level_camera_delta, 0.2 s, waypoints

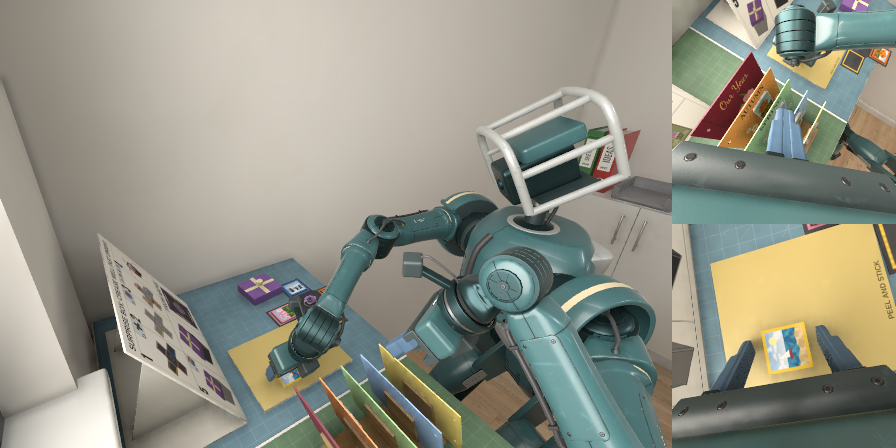R -86 596 552, -32 86 41, 80 1 60, 76. L 99 379 390, -49 81 33, 56 1 83, 0. Base. Camera 624, 1 42 91, 100 -3 0

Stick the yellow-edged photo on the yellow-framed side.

R501502500 L499500499501500501500 B500500500
